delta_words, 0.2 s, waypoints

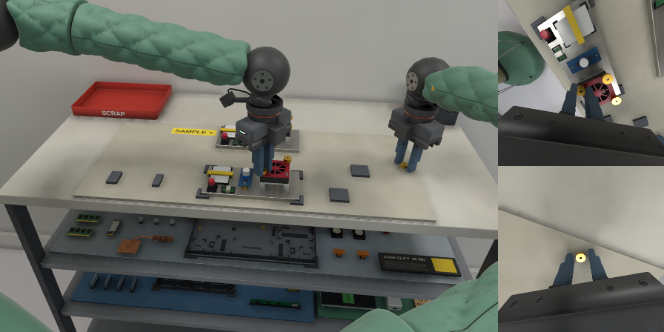R 370 546 792, 0 100 0, 47 0 -88, 28. L 32 493 696, 0 100 0, 72 0 70, 16. Camera 569, 0 58 82, 100 -1 0

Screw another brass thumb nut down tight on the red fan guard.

R right 0 L away 1 cw 46 close 9
